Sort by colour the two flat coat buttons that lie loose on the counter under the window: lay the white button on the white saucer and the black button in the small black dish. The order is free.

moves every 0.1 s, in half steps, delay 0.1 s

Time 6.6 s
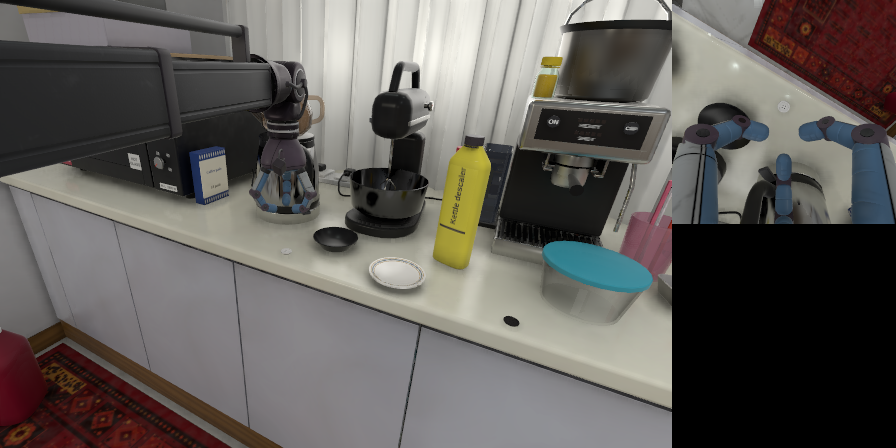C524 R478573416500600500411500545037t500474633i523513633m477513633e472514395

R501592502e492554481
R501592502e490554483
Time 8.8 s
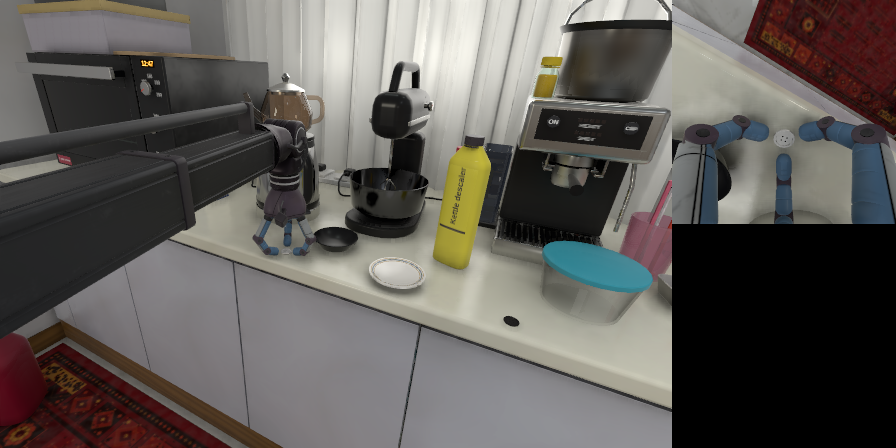C524 R478597416500600500411500545037t500474633i523513633m477513633e472538394

R501534502
R501522502e492498481
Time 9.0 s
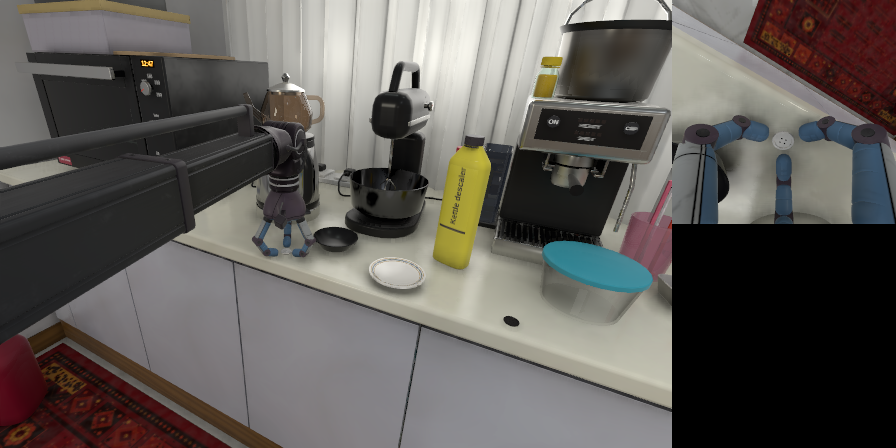C524 R478597416500600500411500545037t500474632i523513632m477513632e472539394

hold
hold
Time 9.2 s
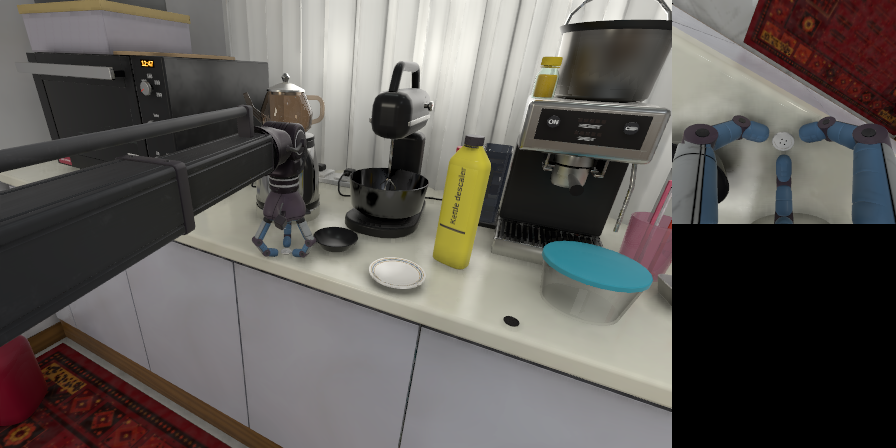C524 R478597416500600500411500545037t500474632i523513632m477513632e472539395

hold
hold
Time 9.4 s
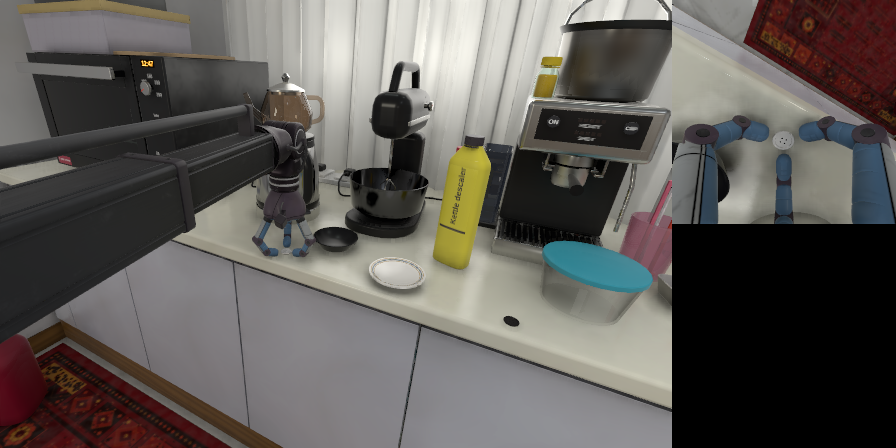C524 R478597416500600500411500545037t500474632i523513632m477513633e472538394

Rt500503500i497499500m503498500
Rt500509500i492496500m508496500
Rt500511500i490494500m510494500
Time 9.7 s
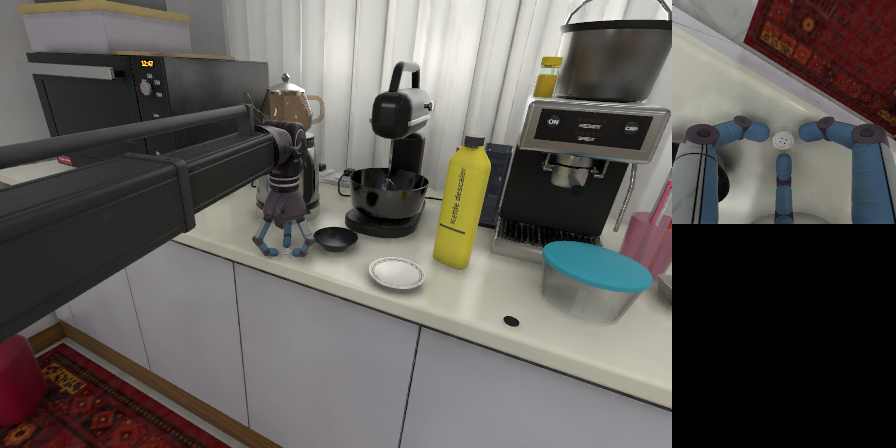C524 R478597416500600500411500545034t500475633i522513633m479512633e472538394

Rt500507500i493496500m507496500
Rt500500499i497498498m503498498
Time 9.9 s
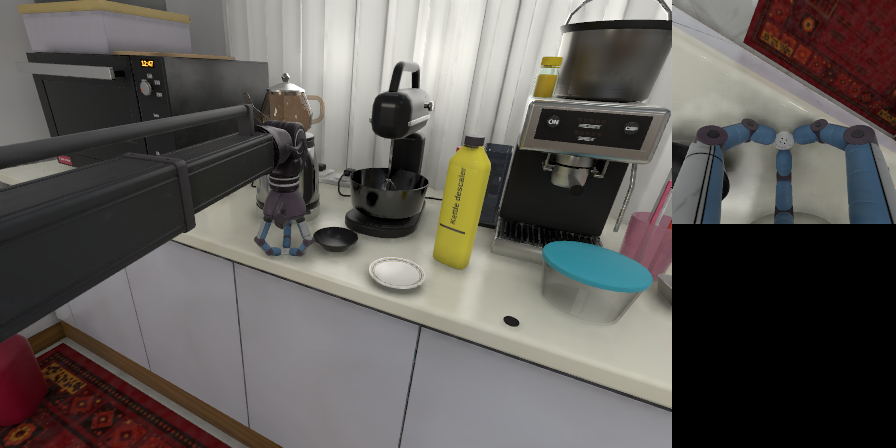C524 R478597416500600500411500545019t500483633i515509633m485509633e472538394

Rt500500498i497498497m503498497
hold
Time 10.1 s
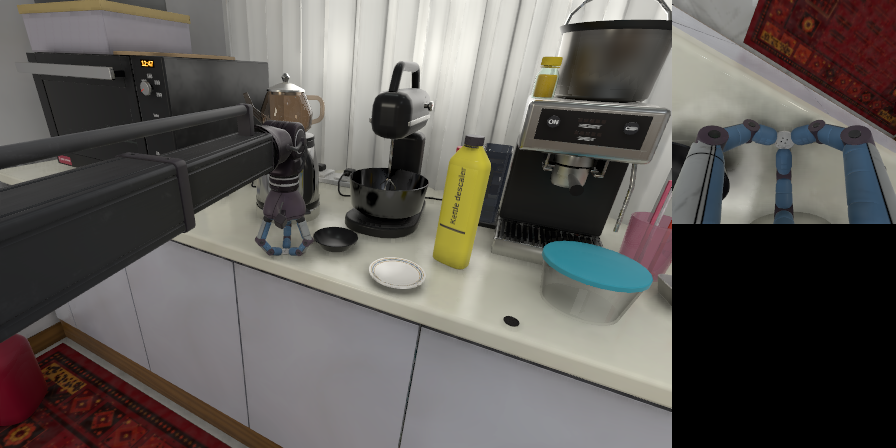C524 R478597416500600500411500545018t500482632i515508632m485508632e472538394

Rt500503498i496498498m504498498
Rt500504499i495498498m505498498
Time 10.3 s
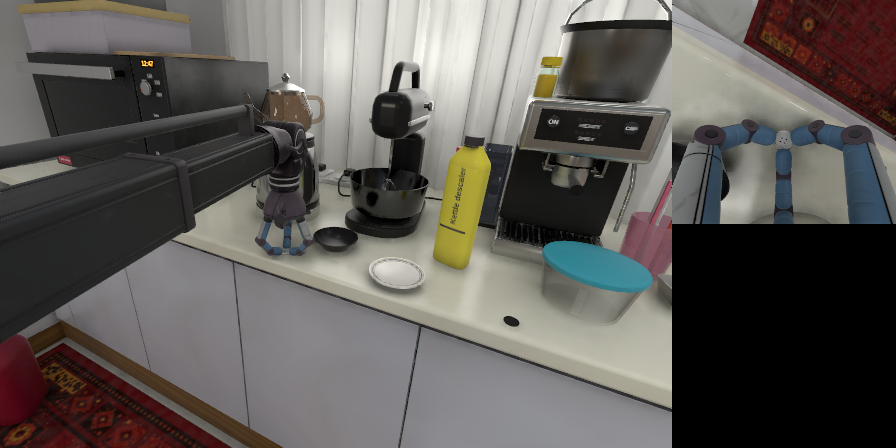C524 R478597416500600500411500545018t500482632i515508632m486508632e472538394

Rt500505498i495497497m506497497
Ri494496497
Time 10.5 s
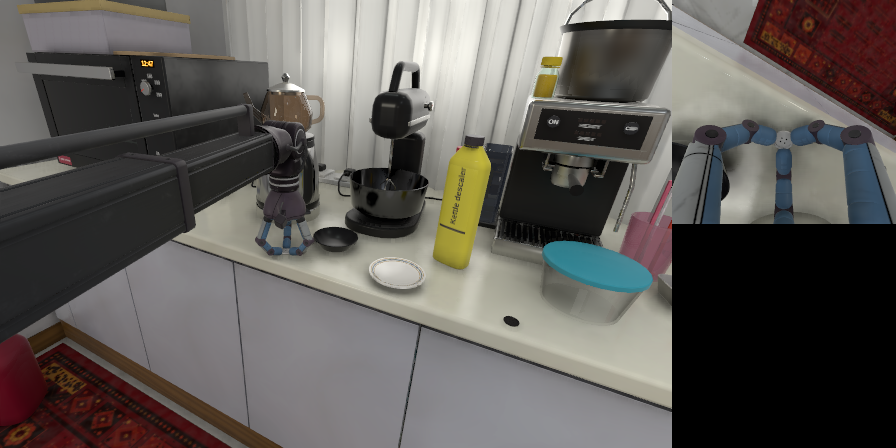C524 R478597416500600500411500545018t500482632i514508632m486508632e472538394

Ri494496496m506496496
R501522502
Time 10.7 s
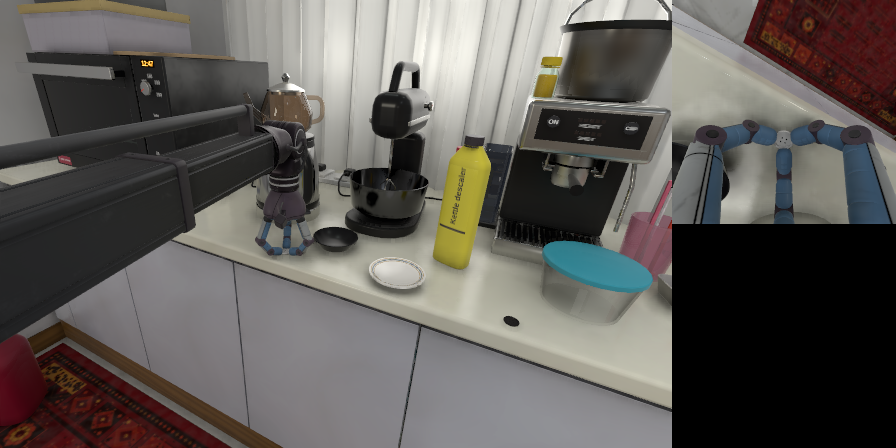C524 R478597416500600500411500545018t500483632i515508632m486508632e472538394

R501512502e490488483
R501496502e490472483
R501480502e490458483
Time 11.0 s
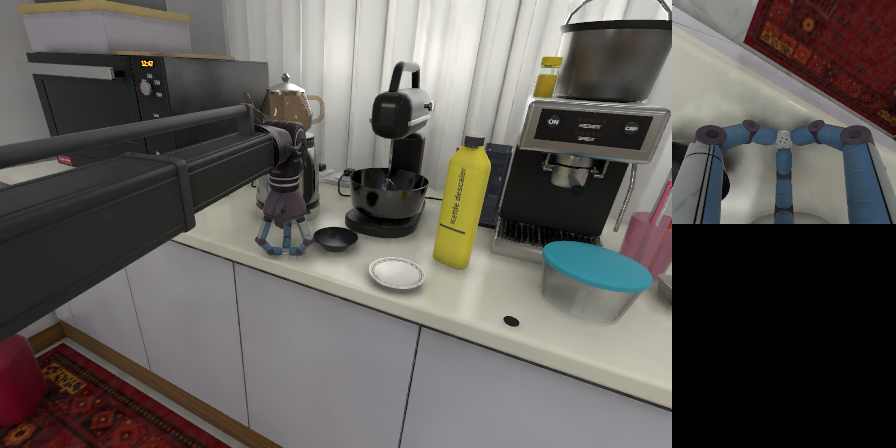C524 R478597416500600500411500545018t500482632i515508632m486508632e472538394

R501476502e490452483
R501484502e492462481
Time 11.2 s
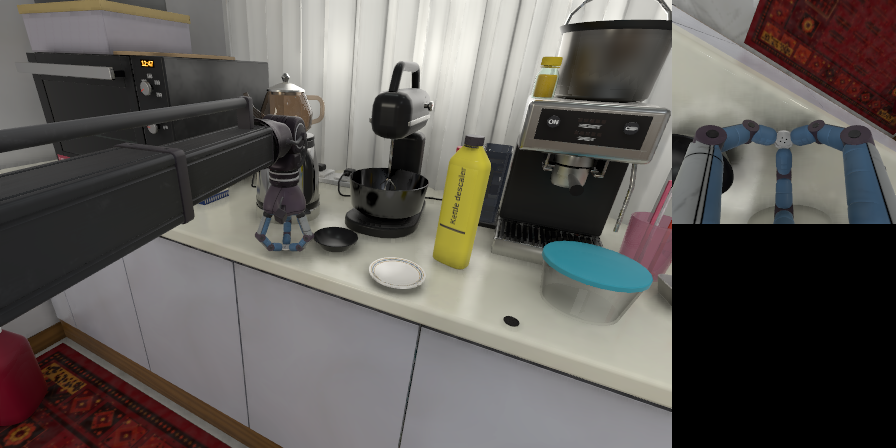C524 R478593416500600500411500545018t500482632i515508632m486508632e472535394

hold
hold
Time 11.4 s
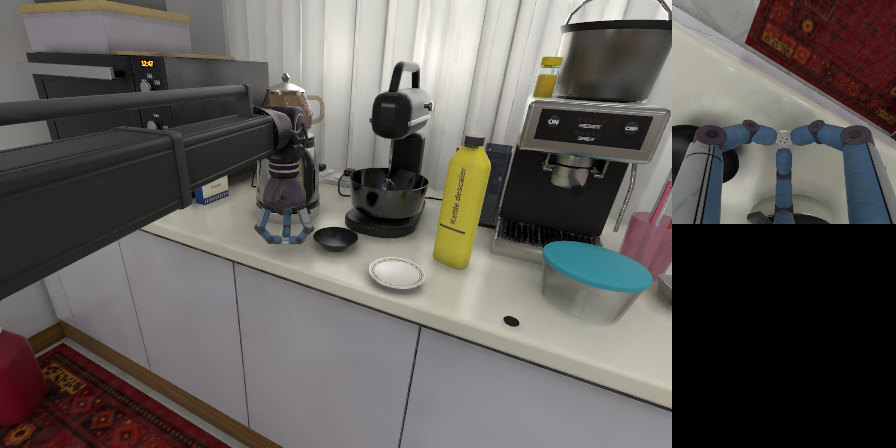C524 R478589416500600500411500545018t500482632i515508632m486508632e472531394

hold
R527524490
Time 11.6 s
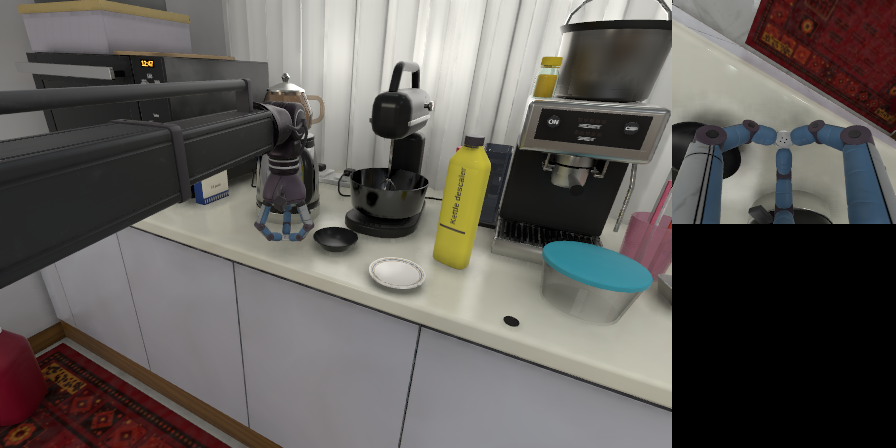C524 R478588416500600500411500545018t500482632i515508632m486508632e472530394

R558524478
R593522466
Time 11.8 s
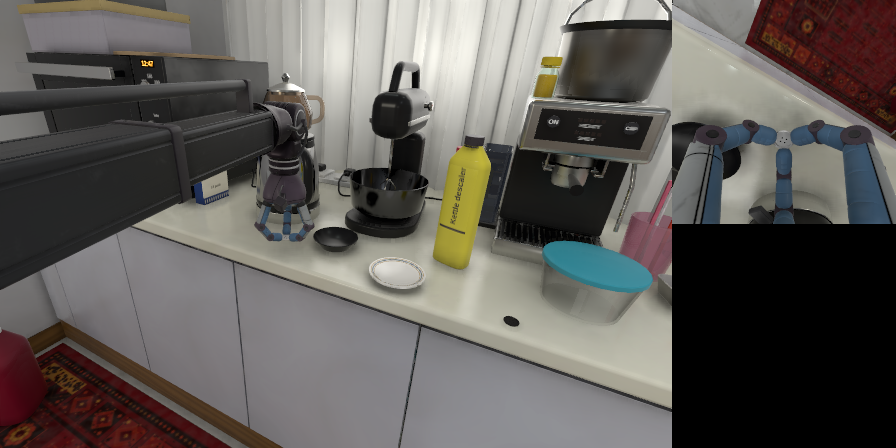C524 R479589416500600500411500545018t500482632i515508632m486508632e473530394

R610522459
R623522455
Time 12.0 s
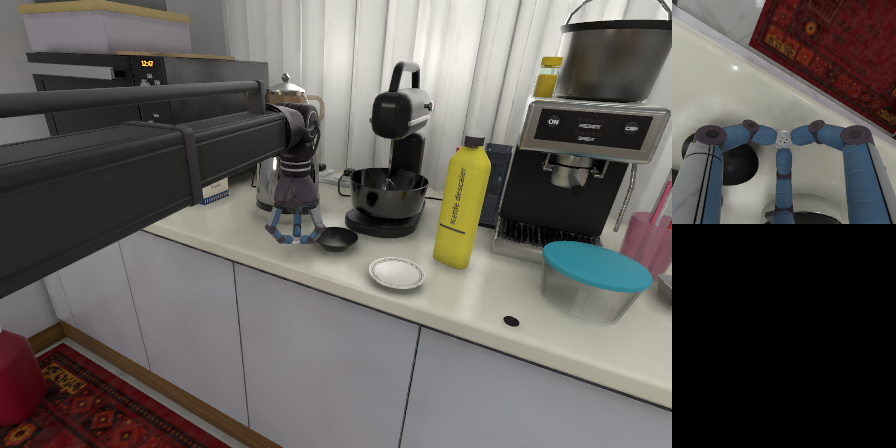C524 R486588413500600500411500545018t500482632i515508632m486508632e479530392

R626522453
R626524453
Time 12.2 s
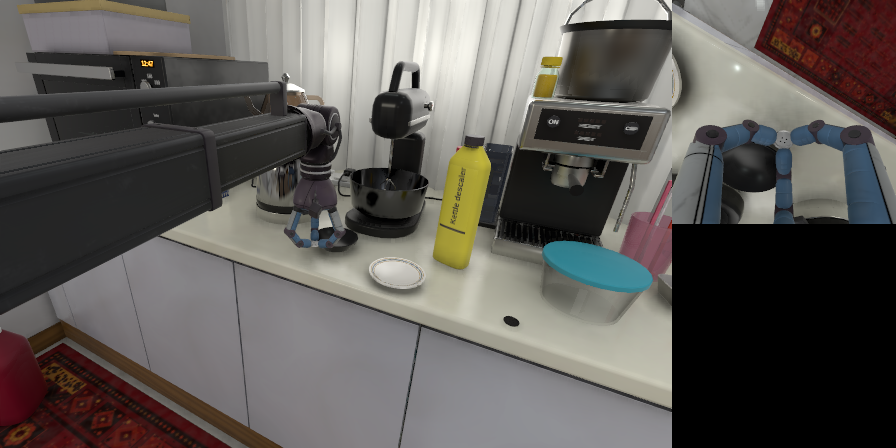C524 R497588409500600500411500545018t500482632i515508632m486508632e488530388

R626524453
R626524453
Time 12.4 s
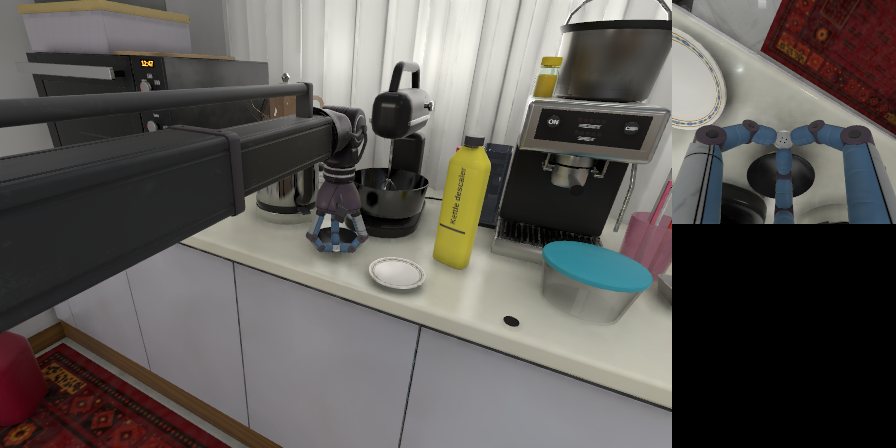C524 R508588405500600500411500545018t500482632i515508632m486508632e498530385

R624522454
R607522461t500505497i494495496m505495496
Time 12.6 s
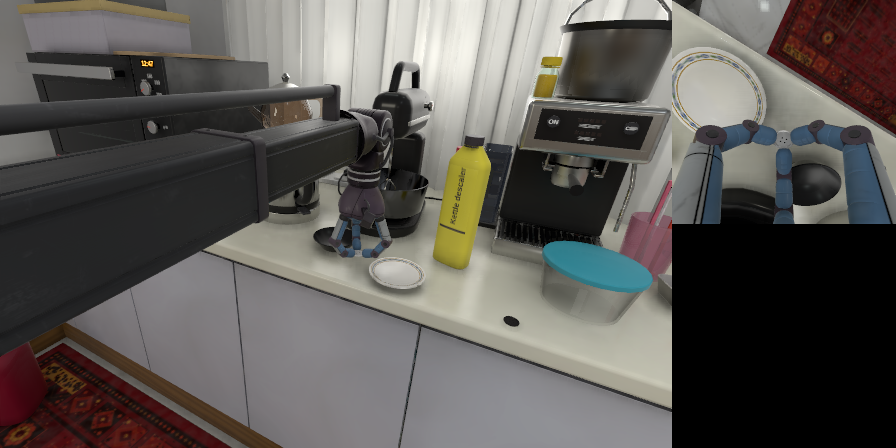C524 R519589401500600500411500545018t500482632i515508632m486508632e508530381

R584522470
R551524481
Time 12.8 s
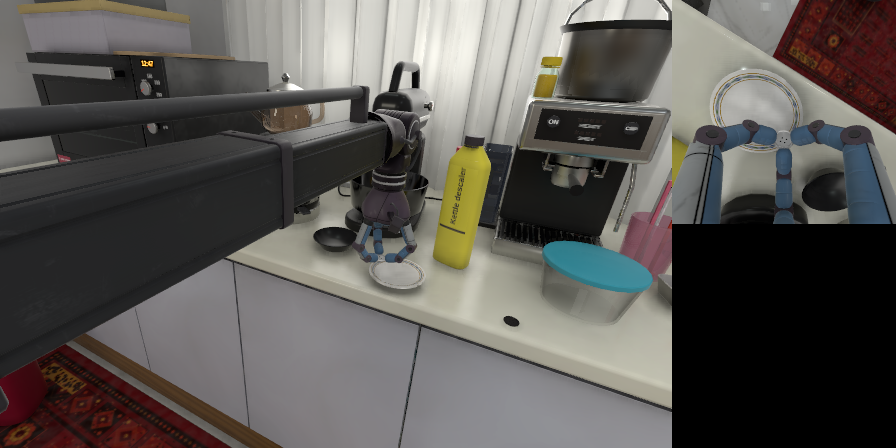C524 R529588397500600500411500545018t500482632i515508632m486508632e517530378

hold
hold
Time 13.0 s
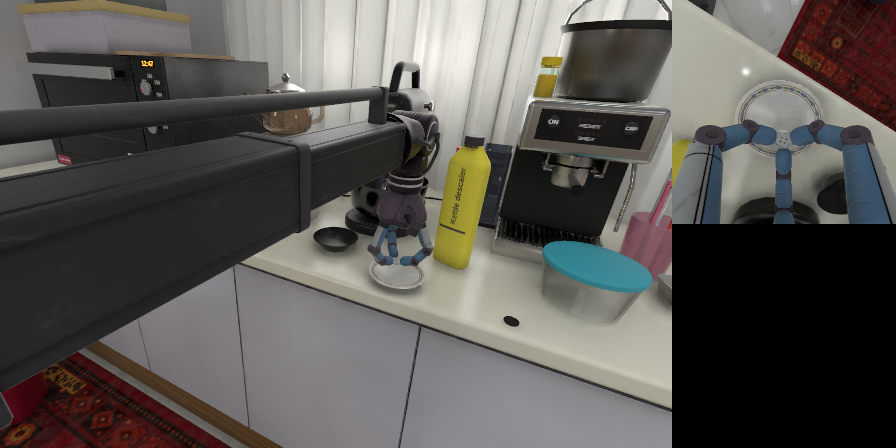C524 R535588395500600500411500545018t500482632i514508632m486508632e522530376

R501524502
hold
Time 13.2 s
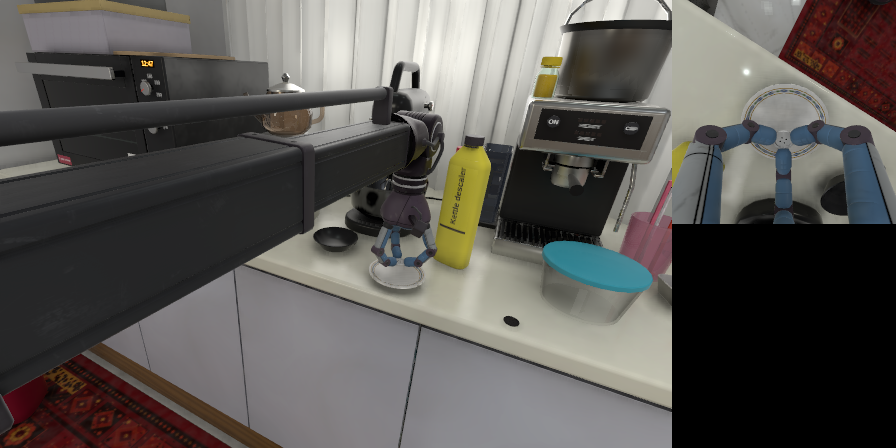C524 R536588394500600500411500545018t500482632i514508632m486508632e523530376

R501526502
R501534502e490510483
R501546502e490524483
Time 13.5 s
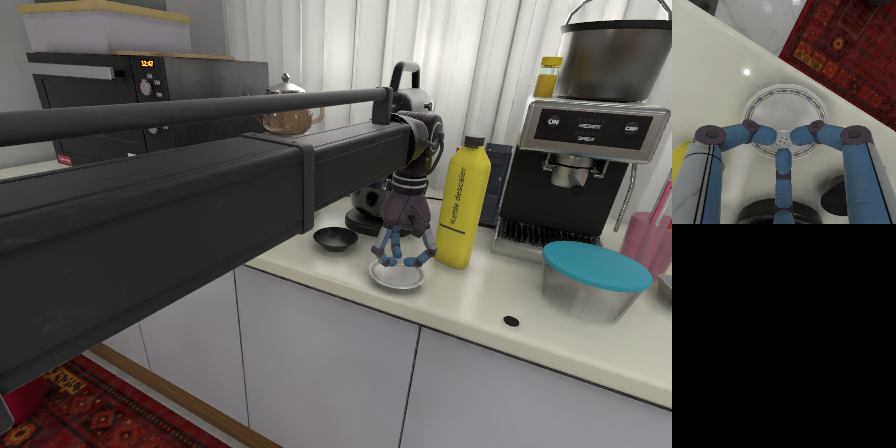C524 R536589394500600500411500545018t500482632i514508632m486508632e523530376

R501556502e490532483
R500554503e490532483
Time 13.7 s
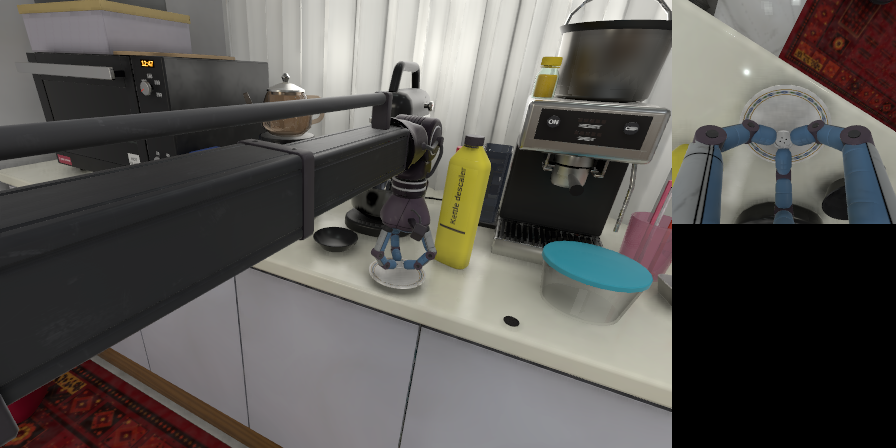C524 R536591394500600500411500545018t500482632i514508632m486508632e523531376

R500542503
hold
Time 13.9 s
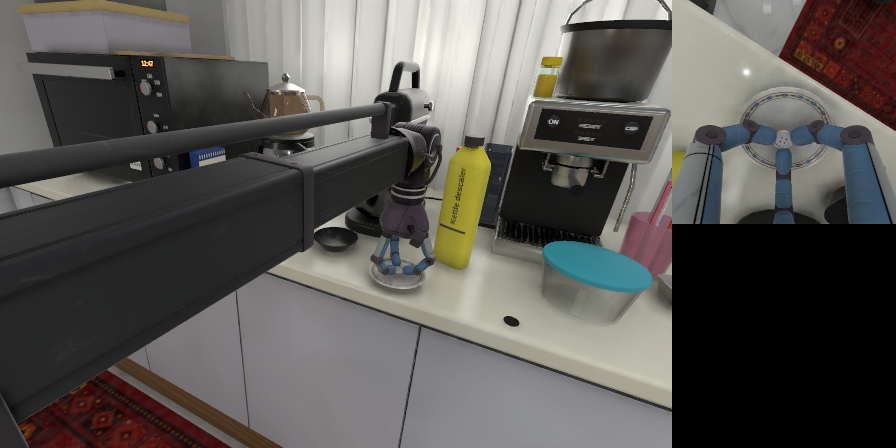C524 R536593394500600500411500545018t500482632i514508632m486508632e523534376

R501524502
hold
hold
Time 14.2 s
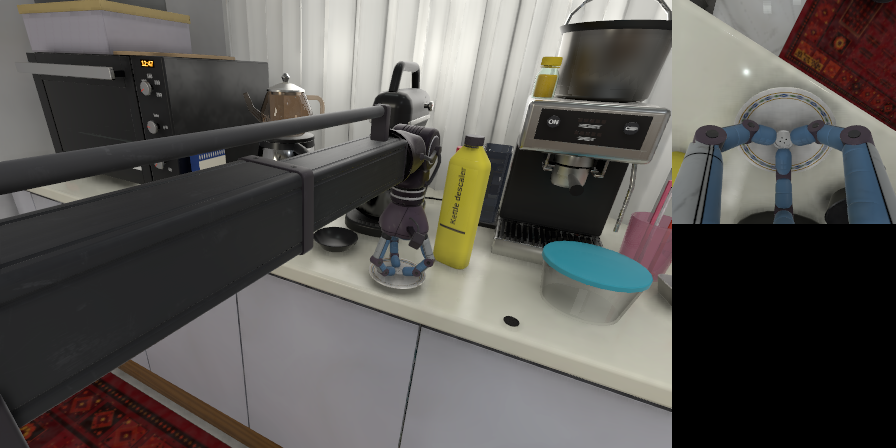C524 R536594394500600500411500545018t500482632i514508632m486508632e523535376

hold
R501526502
R501528502
R501530502
R501532502i495495497m505495497
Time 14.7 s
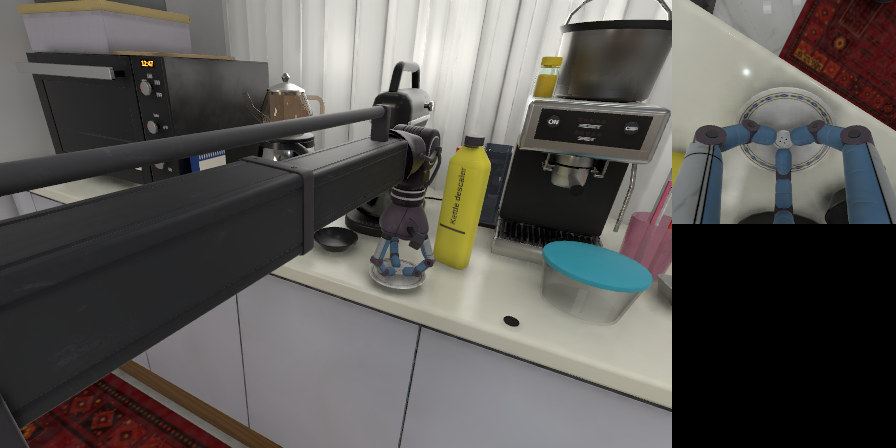C524 R536594394500600500411500545018t500482632i514508632m486508632e523535376

R501532502
R500534500
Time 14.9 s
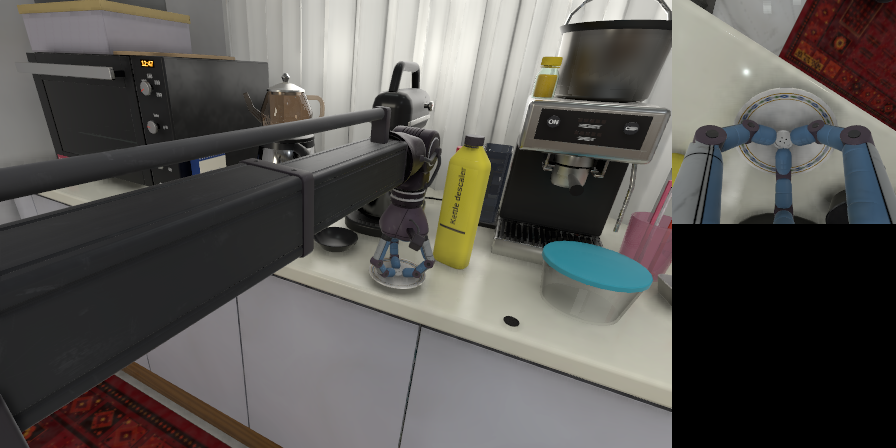C524 R536595394500600500411500545018t500482632i514508632m486508632e523536376

R500534500
R501524502e490500483
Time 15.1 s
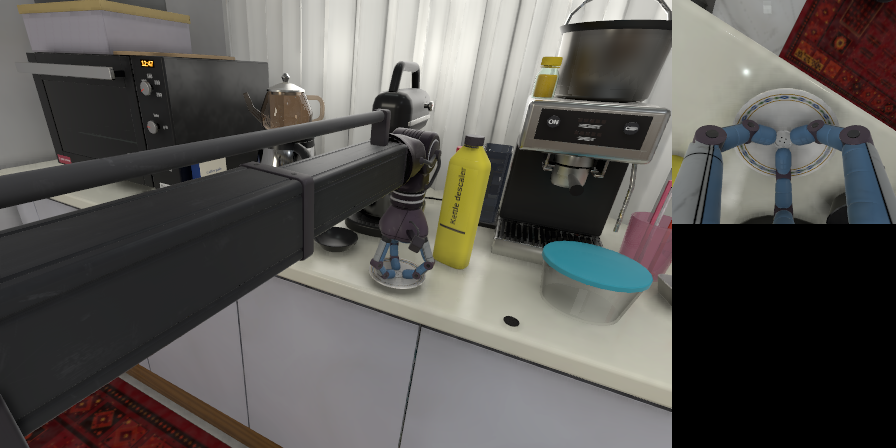C524 R536595394500600500411500545018t500482632i514508632m485507632e523537376

Ri494497496m507497496
hold
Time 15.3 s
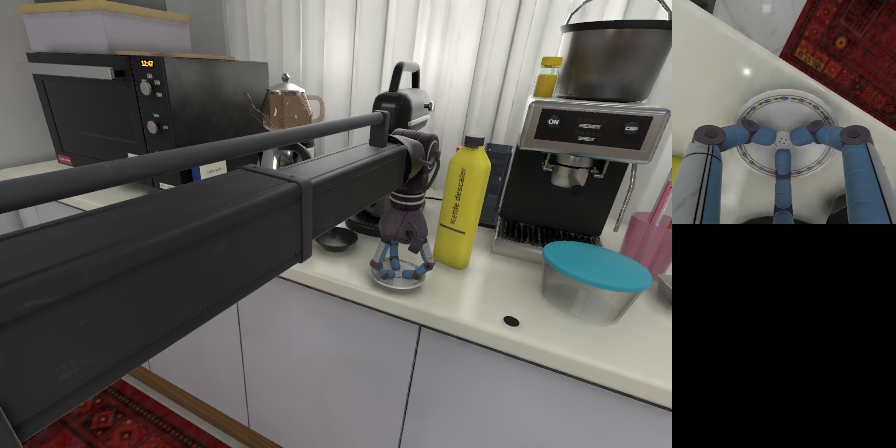C524 R536596394501600500411500545018t500482632i514508632m485507632e523537376

R501522502
hold
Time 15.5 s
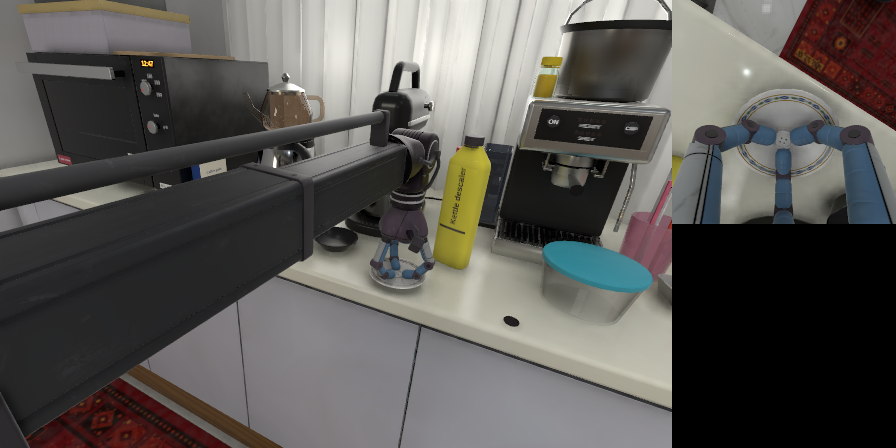C524 R536595394500600500411500545018t500482632i514508632m486508632e523537376

Rt500504498i495497497m506497497
Rt500501499i498499499m502499499
Rt500499500i501500500m499500500
Ri501501500m499501500
Rt500498500i502501500m498501500
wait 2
Rt500498500
